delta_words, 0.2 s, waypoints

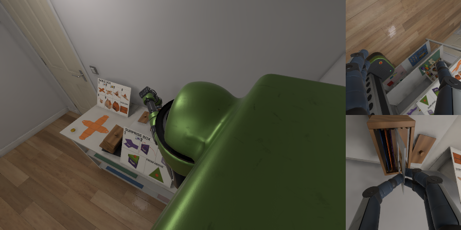R -143 742 800, -17 90 40, -99 -17 -3, 0, tips 0 -7 144, 12 6 146, -12 5 146. L -544 790 -490, -22 86 46, -43 -50 75, 126, tips 0 75 145, 12 -74 147, -12 -74 147. Base. Head -67 46. Camera 1816, 0 72 70, 100 0 0

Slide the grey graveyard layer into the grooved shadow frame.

R down 7 away 1t500527483i500476486m500473484 L right 0t500500500 B500500500
